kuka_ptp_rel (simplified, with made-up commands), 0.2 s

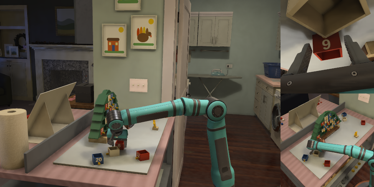R joints -29 6 93 -32 91 109, 661 197 42, 11 -54 -84, 98 21 0, 64. Base. Camera 71 1576 638, 31 -93 -19, -95 -32 2

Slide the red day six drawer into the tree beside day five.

PTP_REL {A1 -1.31, A2 0.66, A3 0.56, A4 -4.16, A5 1.63, A6 1.98}
GRIP(58.5)
